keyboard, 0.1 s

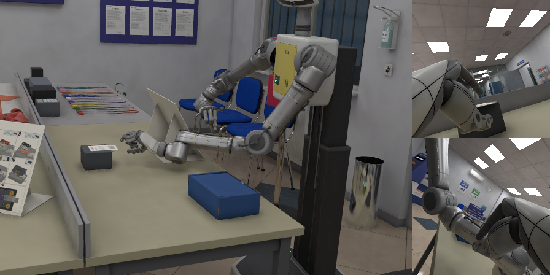R 62 511 2146, 17 72 -68, 3 -69 -72, 0, tips 17 40 134, 17 60 136, 7 47 80, -10 44 71. L -309 584 2083, -85 43 30, 49 85 19, 27, tips 14 -21 134, 16 -81 135, 7 -47 81, -11 -43 72. Base. Camera 667, 1 25 97, 100 -5 0

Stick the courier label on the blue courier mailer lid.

L> a2 x1 thumb 0 -1 0 index 0 1 0
